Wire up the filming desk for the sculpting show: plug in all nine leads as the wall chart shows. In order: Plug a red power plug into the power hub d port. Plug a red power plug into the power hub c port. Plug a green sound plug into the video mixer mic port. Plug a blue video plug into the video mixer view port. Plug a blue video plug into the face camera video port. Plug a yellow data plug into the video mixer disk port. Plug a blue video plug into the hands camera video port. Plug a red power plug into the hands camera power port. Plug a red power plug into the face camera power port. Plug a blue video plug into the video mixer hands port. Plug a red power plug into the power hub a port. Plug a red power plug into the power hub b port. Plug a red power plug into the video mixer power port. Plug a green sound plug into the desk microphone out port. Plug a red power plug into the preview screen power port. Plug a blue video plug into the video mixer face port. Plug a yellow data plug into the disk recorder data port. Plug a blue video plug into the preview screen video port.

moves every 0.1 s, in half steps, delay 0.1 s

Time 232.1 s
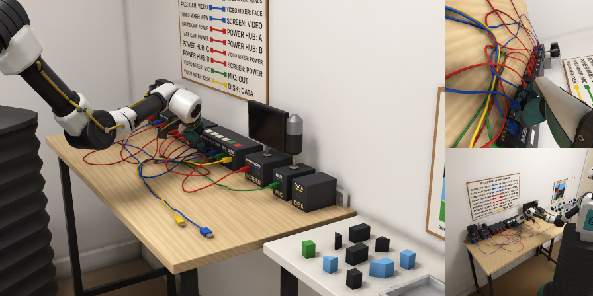C518 R477633682548584527451500587007t515532624i515562625m506545563r490543556l478541551e414590591

R498496498
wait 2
R500494500498502502500
R500494500497506505500
R500494502497506505500
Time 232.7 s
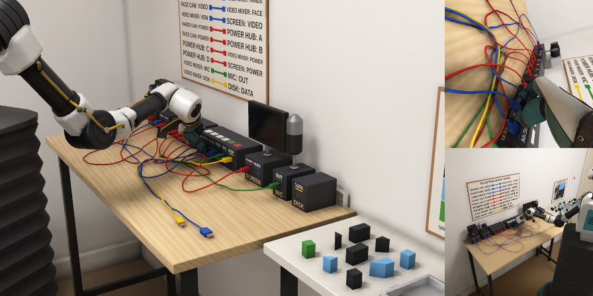C518 R477633682547584526452500588007t515532624i515562625m506545563r490543556l478541551e414590591

R498496502497504505500
R502494502
R504494501
R505496503
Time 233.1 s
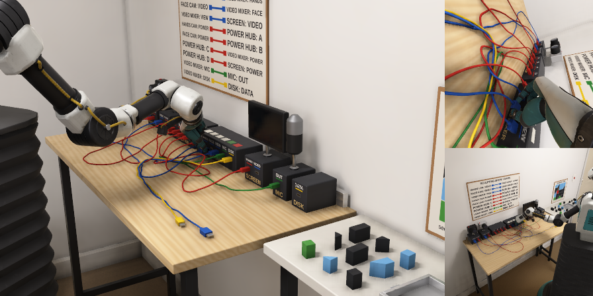C518 R478633682545586523454501589007t515532624i515562625m506545563r490543556l478541551e415588593

R505498503
R503496504
R504494501
R504496501
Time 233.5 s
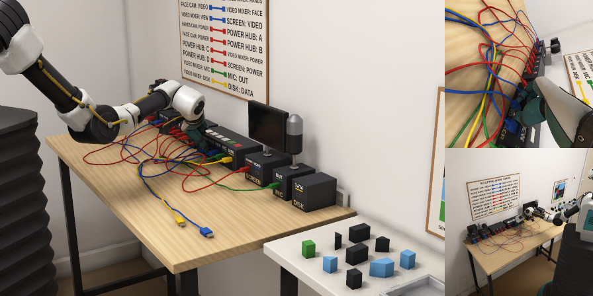C518 R479633683545586523454500589007t516532624i515562625m506545563r490543556l478541551e416587594

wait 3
Rt499513496
hold
hold
Rt500520493i503480493m500500501
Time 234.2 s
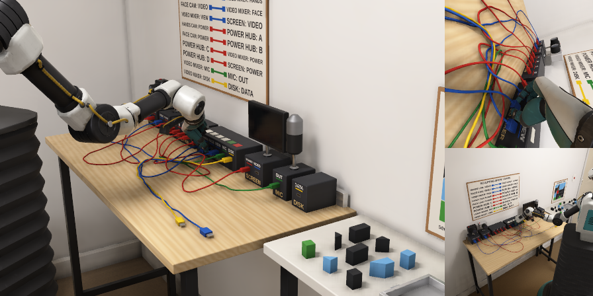C518 R479633683545586523454500589007t516532624i515562625m506545563r490543556l478541551e416587595

R504494499502498500500t501528489i505473488
R506492499502494500500t501528488
R510492500500490498500t501528488i505472487
R513494502500490498500m500500499
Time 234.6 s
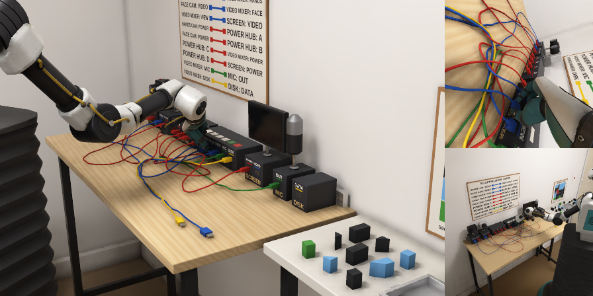C518 R479633683544586525451500587005t516533623i517562625m506545563r490543556l478541551e418586595

R513494504500492498500
R515494506
R517496507502498498500
R518496509
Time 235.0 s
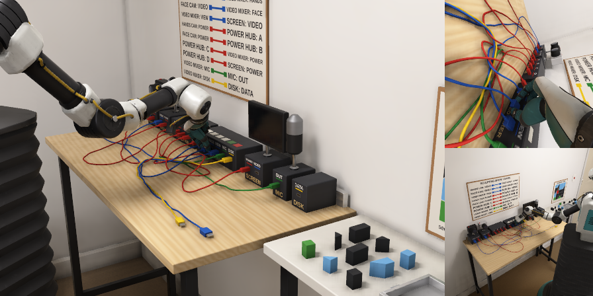C518 R481633683543586527447500585005t517533623i518562625m506545562r490543556l478541551e420584596

R518496509
R518496509
hold
R515496506t500527488
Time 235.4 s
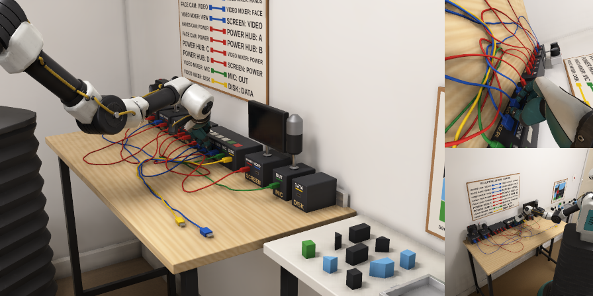C518 R481633684542587527447500585005t519534623i518562625m506545562r490543556l478541551e421582597

hold
hold
R506496501t500514495i501485495
R499496496t499500500i500499500
R497496496t500498500i500502500
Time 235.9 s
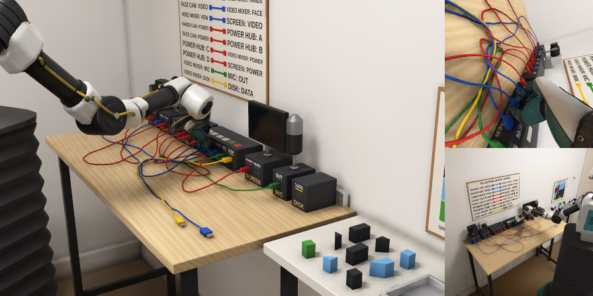C518 R481632684543586527447500585005t519534623i518563625m506545562r490543556l478541551e421583597

R497492496t500496500i500503500
R487474482t500496500
R475454464500504500500
R471448440500516500500
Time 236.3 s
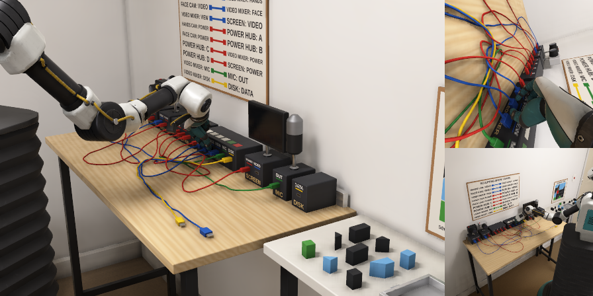C518 R480629681544586527447500585012t519530623i518567626m506545562r490543556l478541551e419586594

R473452426500530498500t499497501i499500500m500499505r500498503l501498502
R475462411500544498500t497497501i498501500m500499506r500498506l500498505
R475468401500552498500t497497501m500500506r500498506l500499504
R478474394500556498500m500500506r500500502l500500502
